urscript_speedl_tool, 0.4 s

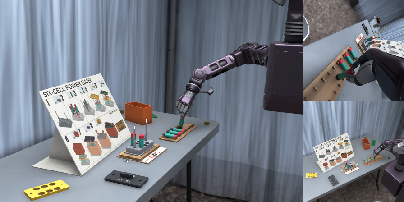R 155 430 1518, -27 96 11, -38 0 -93, 6, tips 13 27 104, 13 54 105, 6 37 60, -8 34 53, -18 33 48. Base. Camera 505, 1 23 97, 100 -3 0

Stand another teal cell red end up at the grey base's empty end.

speedl(in_tool([-0.074, 0.145, -0.090, -0.06, 0.18, 0.01]), a=5)
rq_move(255)
set_thumb([-0.001, 0.002, 0.000])
set_index([0.000, -0.005, -0.002])
set_middle([0.000, 0.000, -0.007])
set_ring([0.000, 0.000, -0.005])
set_little([-0.001, 0.000, -0.005])
set_base([0.000, 0.000, 0.000])
